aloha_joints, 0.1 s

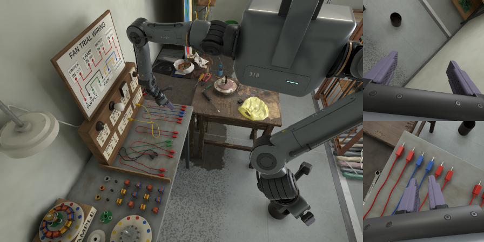R joints -28 91 -65 91 -15 27 129, -54 -523 89, -27 45 -85, 70 70 15, 21. L joints 120 -5 -139 89 -75 41 123, 457 153 387, -22 48 -85, 67 71 22, 94. Torso joints 607. Camera 771 -65 1040, -59 -28 -76, -39 92 -4
[2.089, -0.089, -2.435, 1.554, -1.306, 0.715, 2.144, 1.00, -0.490, 1.586, -1.132, 1.584, -0.258, 0.471, 2.248, 0.22, 0.607]

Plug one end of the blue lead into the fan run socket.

[2.089, -0.090, -2.435, 1.554, -1.306, 0.715, 2.144, 1.00, -0.493, 1.495, -1.130, 1.443, -0.242, 0.671, 2.495, 0.22, 0.607]
